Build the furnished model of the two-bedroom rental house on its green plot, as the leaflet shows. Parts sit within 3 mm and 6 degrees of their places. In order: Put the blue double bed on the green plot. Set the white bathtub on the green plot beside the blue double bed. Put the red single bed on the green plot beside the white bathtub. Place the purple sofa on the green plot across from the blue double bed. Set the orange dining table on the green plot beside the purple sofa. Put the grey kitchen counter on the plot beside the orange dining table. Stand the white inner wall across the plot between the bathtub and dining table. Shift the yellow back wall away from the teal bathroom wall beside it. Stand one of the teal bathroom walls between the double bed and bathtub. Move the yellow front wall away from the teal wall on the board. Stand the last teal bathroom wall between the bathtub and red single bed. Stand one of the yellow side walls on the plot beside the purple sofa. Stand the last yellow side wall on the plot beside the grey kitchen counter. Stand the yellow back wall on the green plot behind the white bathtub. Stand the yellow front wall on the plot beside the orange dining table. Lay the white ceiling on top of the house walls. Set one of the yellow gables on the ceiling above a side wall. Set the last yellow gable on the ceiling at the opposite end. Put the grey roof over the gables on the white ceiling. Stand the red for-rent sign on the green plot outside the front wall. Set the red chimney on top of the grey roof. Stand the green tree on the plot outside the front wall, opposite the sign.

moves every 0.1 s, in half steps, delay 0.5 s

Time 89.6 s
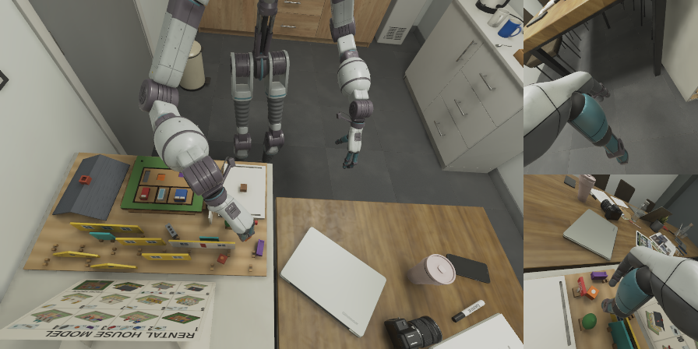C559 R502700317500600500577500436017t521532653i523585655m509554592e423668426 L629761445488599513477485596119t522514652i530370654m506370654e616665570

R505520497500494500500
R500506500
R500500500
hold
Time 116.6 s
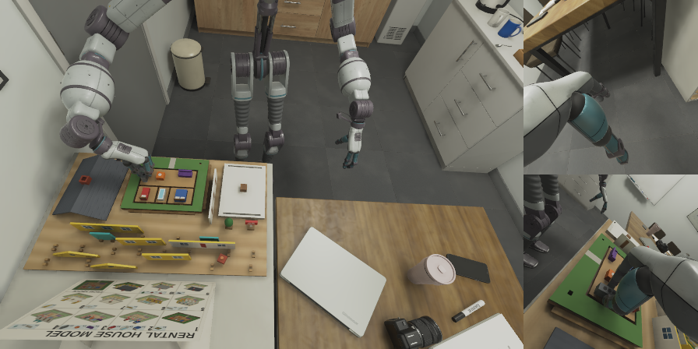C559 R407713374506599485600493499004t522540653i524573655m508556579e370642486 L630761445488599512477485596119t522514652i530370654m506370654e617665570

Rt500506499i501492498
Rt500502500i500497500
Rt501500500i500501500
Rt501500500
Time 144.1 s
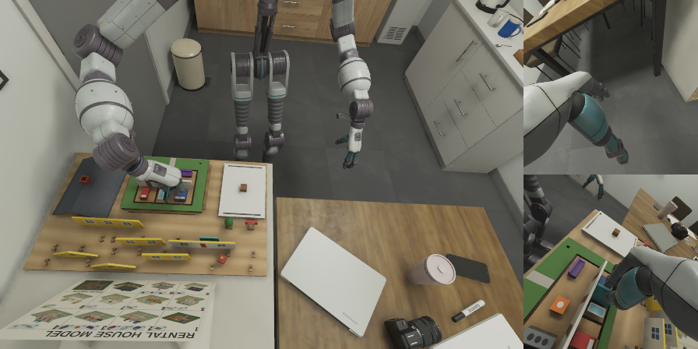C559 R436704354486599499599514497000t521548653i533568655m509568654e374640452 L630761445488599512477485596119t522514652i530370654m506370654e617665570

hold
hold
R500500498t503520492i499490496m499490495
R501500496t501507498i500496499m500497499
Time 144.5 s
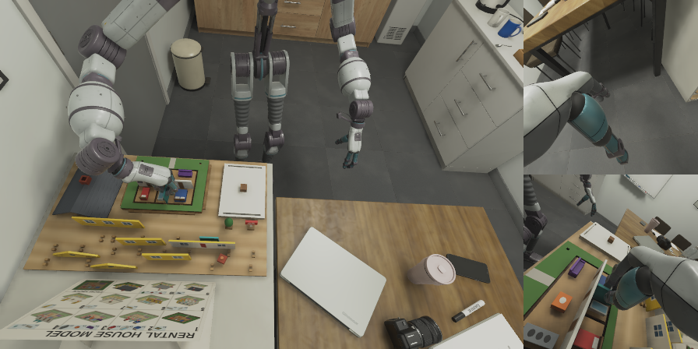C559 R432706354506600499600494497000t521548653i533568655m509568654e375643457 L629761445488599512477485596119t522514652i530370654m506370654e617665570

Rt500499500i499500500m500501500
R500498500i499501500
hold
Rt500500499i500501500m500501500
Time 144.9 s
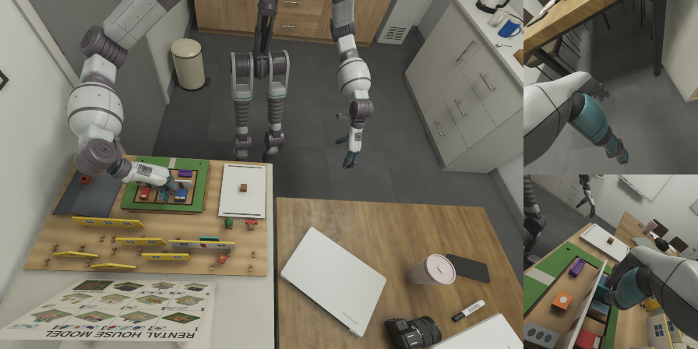C559 R432706354507600499600493497000t521548653i533568655m509568654e375644458 L630761445488599512477485596119t522514652i530370654m506370654e617665570

R500498500t500498500i500503500m500503500
R500494500t500494500i500507500m500506500
R500480500t500495500i500505500
R500462502t500499500i500501500m499500500
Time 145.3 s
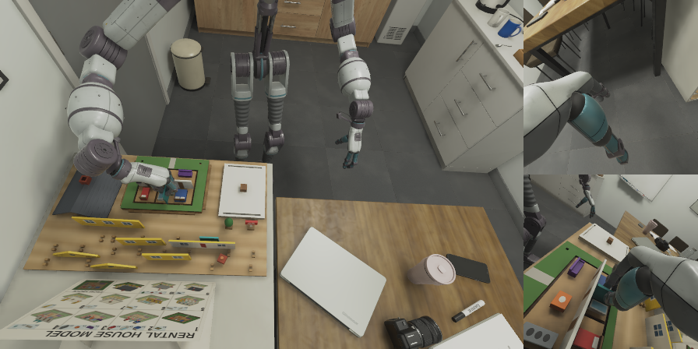C559 R432706354507600499600493497004t521545653i533570655m509570655e375644457 L630761445488599512477485596119t522514652i530370654m506370654e617665570

R504432499500504500500t500498500i501502500m500501500
R512414492502510500500
R532432476502524500500m500502500
R550466458500540500500
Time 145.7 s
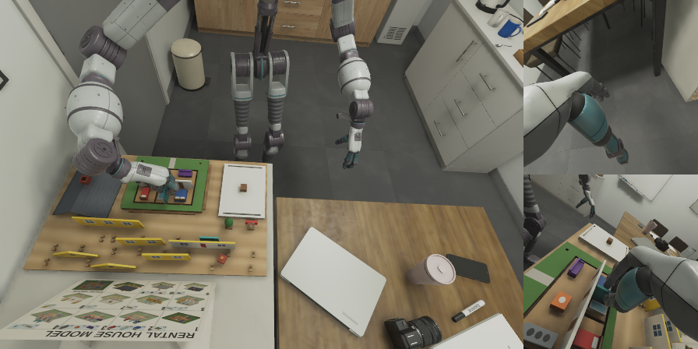C559 R432705354507600499600493497012t521542653i533574655m510575655e375644457 L630761445488598512477485596119t522514652i530370654m506370654e617665570

R567498447500552498500
R575508441498558498500
R579516440498560500500
R579516438496562499500
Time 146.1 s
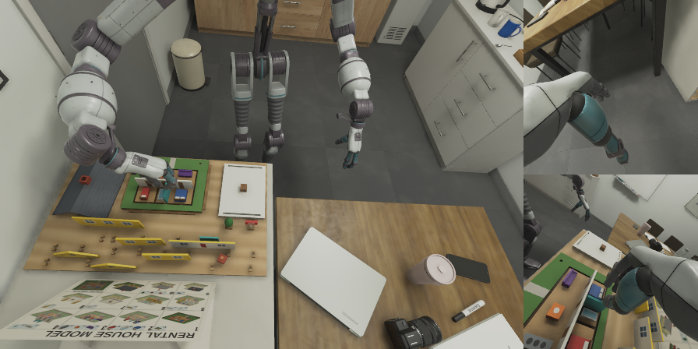C559 R434690353507600499599493492017t521539653i534577655m509576655e371639457 L630761445488599512477485596119t522514652i530370654m506370654e617665570

R579516438496562499500e566566482
R579514438496562499500e583574477
R579516438496562499500e598578473
R581516438496562501500e613580470
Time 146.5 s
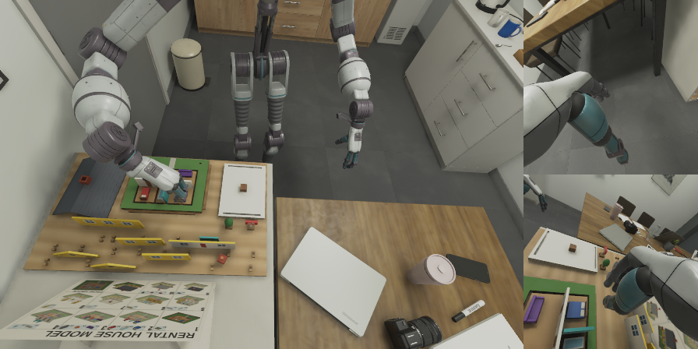C559 R448690342506600498589493455017t521539653i534577655m509577655e376644454 L630761445488598513477485596119t522514652i530370654m506370654e617665570

R583516439496560501500e629578465
R582512436496560501500
R575520441497558503500
R567530449497550503500
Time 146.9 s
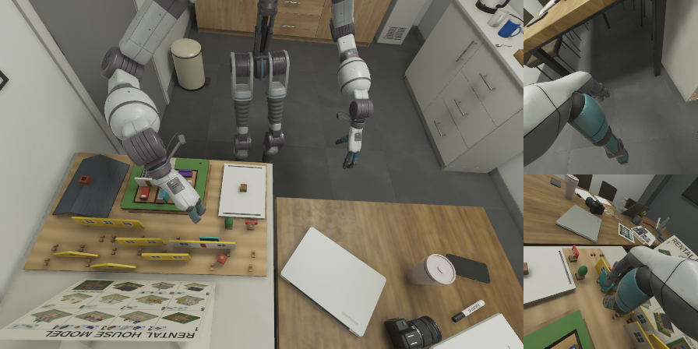C559 R464693328505600495561493421017t521539653i534577655m509577655e389656449 L630761445488599512477485596119t522514652i530370654m506370654e617665570

R547532465497534503500
R526530483498518502500
R510520494498508502500
hold
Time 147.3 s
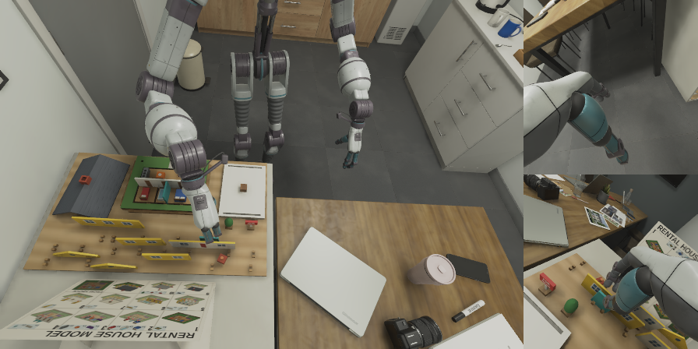C559 R482697314503600493516492402017t521539653i534577655m509577655e421674440 L630761445488599513477485596119t522514652i530370654m506370654e616665570

hold
hold
hold
hold
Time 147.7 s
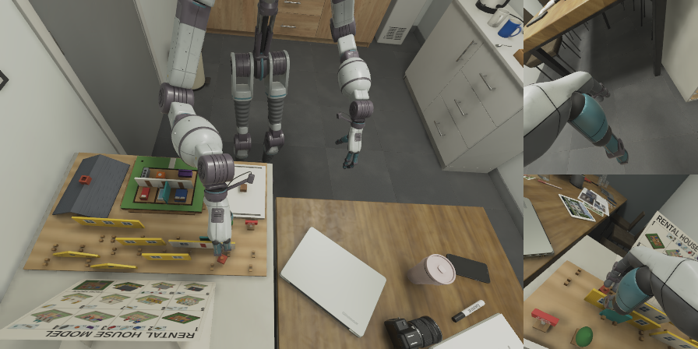C559 R489702309501600492500492400018t521539653i534577655m509577655e434678437 L630761445488598513477485596119t522514652i530370654m506370654e617665570

R500510500
R500520500
R500524500
R500522500t500502500i500497500m500498500
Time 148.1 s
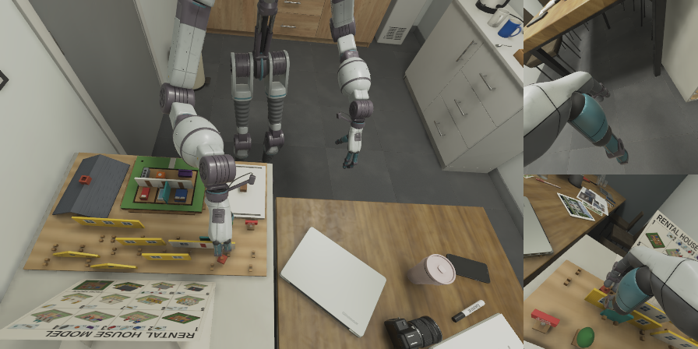C559 R489703309500600491499491400018t521539653i534577655m509577655e434678437 L630761445488598512477485596119t522514652i530370654m506370654e617665570

R500518500t500505500i500493500m500495500
R500514500t500505500m500495500
R500506500t500505500i500493499m500494500
R500504502t500504500i500493500m500495500
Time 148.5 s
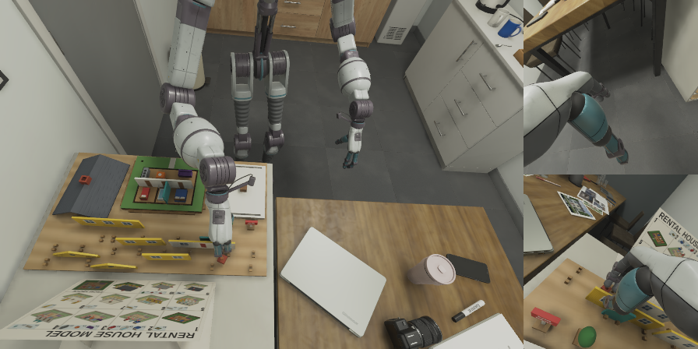C559 R489706309500600491499491400018t521539653i534577655m509577655e435679438 L630761445488598512477485596119t522514652i530370654m506370654e617665570

Rt500504500i500494500m500494500
Rt501504499i499497499m500498499
Rt502515494i498493496m499494496
Rt503525490i497489494m499490494
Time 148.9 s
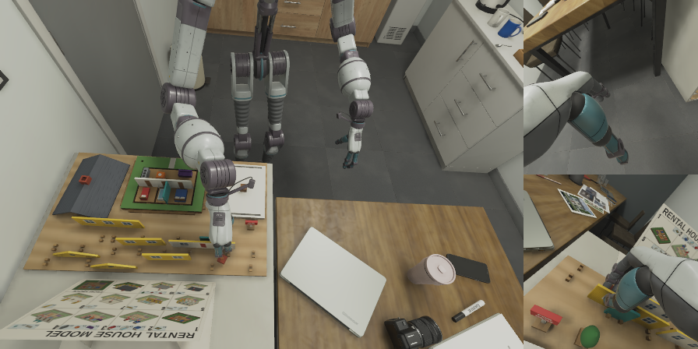C559 R489709309500600491499491400007t521543653i534571655m509572655e435679439 L630761445488599512477485596119t522514652i530370654m506370654e617665570

R500496498t503527489i496487494m499488494
R500476500i496486494
R500452500
R500418500500498500500
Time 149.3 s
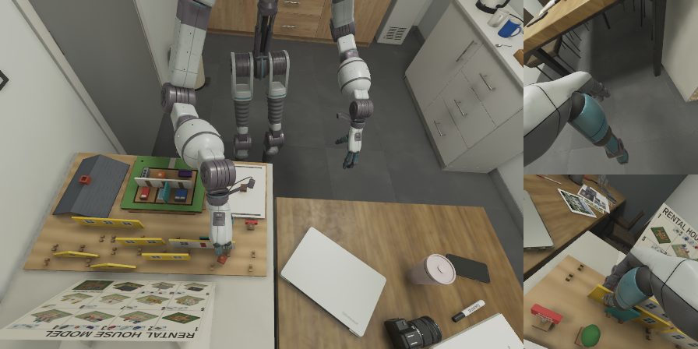C559 R488709309500600491499491400001t521546653i534567655m509568654e435679439 L630761445488598512477485596119t522514652i530370654m506370654e617665570

R502398502500494500500
R507408504502480500500
R514440509504466501500
R518468510504452501500
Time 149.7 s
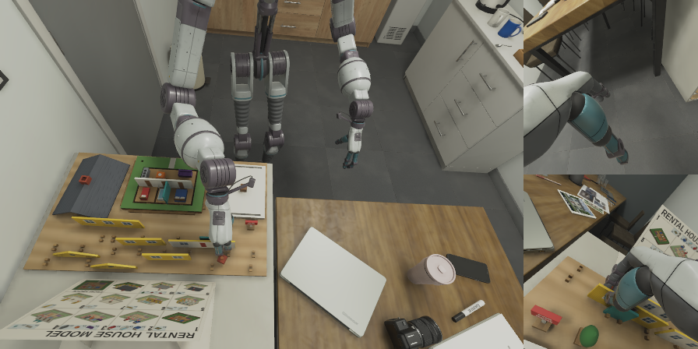C559 R488706309500600491499491400000t521547652i533567654m509568654e435679439 L630761445488598512477485596119t522514652i530370654m506370654e617665570

R522488513504442501500
R520512513506446499500
R518534510504456499500
R511572505502472498500
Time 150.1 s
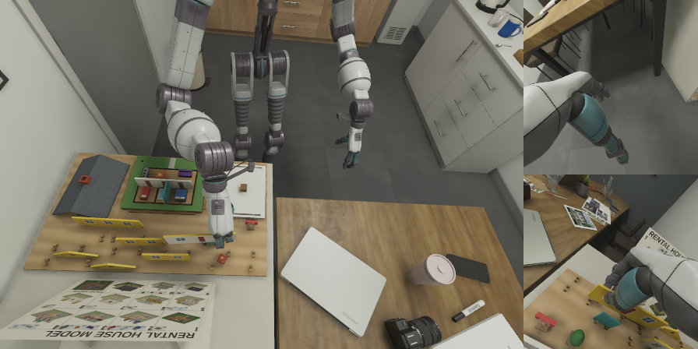C559 R490686310501600492513492401000t521547652i533567654m509568654e430674432 L630761445488598512477485596119t522514652i530370654m506370654e617665570

R506600501502486498500
R500594502
R498564500
R500532500498500500500
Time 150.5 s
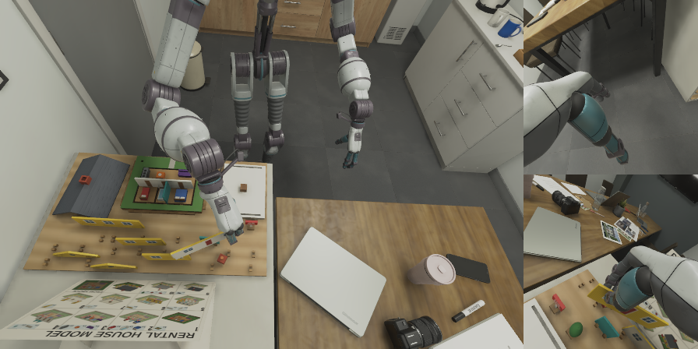C559 R494687313502600495545495411000t521547652i533567654m509568654e423670429 L629761445488599512477485596119t522514652i530370654m506370654e617665570

hold
hold
hold
R500506502495502503500
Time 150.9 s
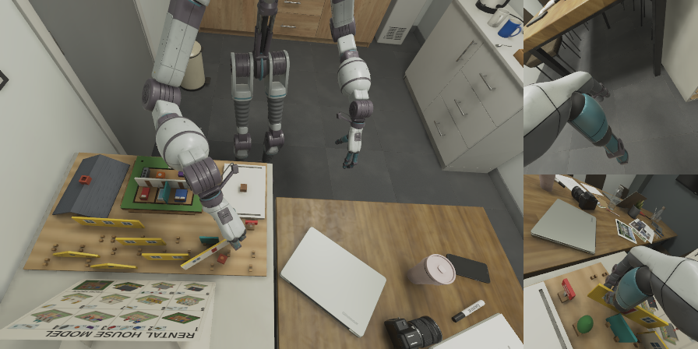C559 R495705313503600496553495416000t521547652i533567654m509568654e423671433 L630761445488599512477485596119t522514652i530370654m506370654e617665570

R499510504491502504500
R501510504
R500506500
R500504500
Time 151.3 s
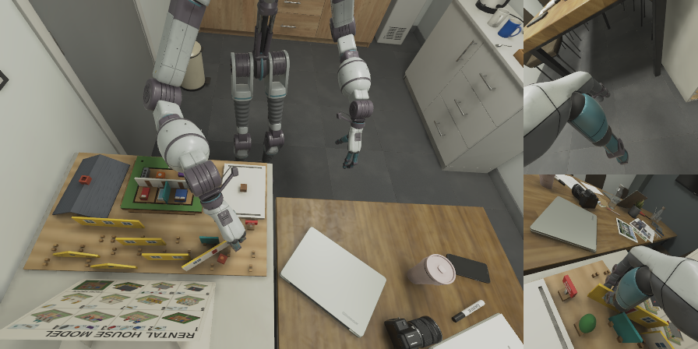C559 R496707313503600496553495416000t521547652i533567654m509568654e423672433 L630761445488599512477485596119t522514652i530370654m506370654e617665570

R500504500
hold
hold
R498500500t502519493i498490496m499491495
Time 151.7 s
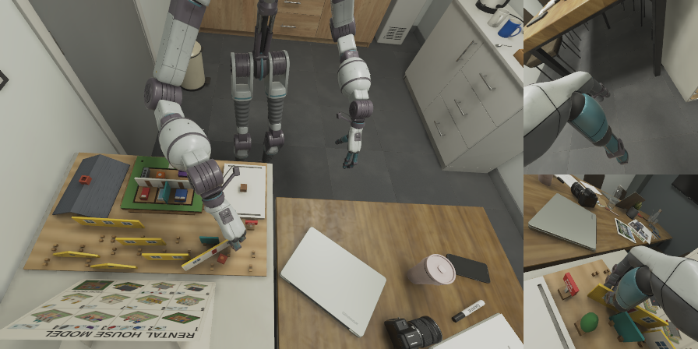C559 R495708314501600492553492415000t521547652i533567654m509568654e423673435 L629761445488599512477485596119t522514652i530370654m506370654e617665570

Rt501507498i499497499m499497499
R498500498t500499500i500501500m500501500
hold
R498500500i500501500m500501500
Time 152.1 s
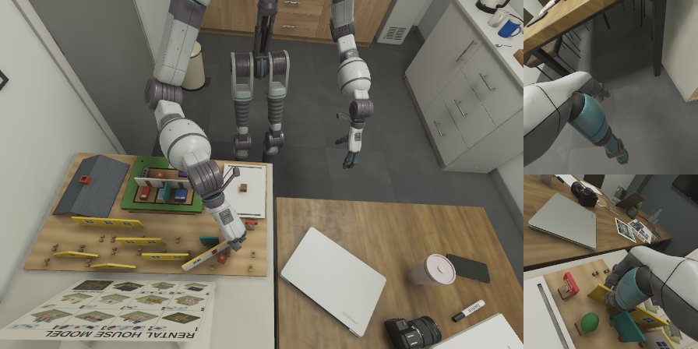C559 R495709314501600492553492415000t521547652i533567654m509568654e423673436 L630761445488599512477485596119t522514652i530370654m506370654e617665570

Rt500500499
Rt500497500i500503500m500503500
Rt500495500i500506499m500507499
R502498500t500495501i500505500m500506500
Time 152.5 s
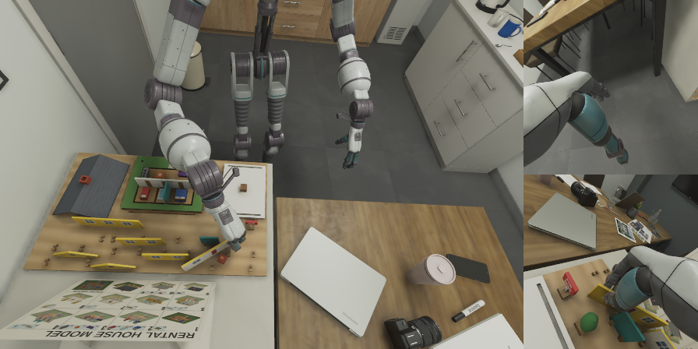C559 R495709313501600492553492415004t521545653i533569655m509569655e423673435 L630761445488598512477485596119t522514652i530370654m506370654e617665570

R502494500t500498500m500503500
R502480500
R500464500t501499500i500502500m500501500
R498440502500504500500
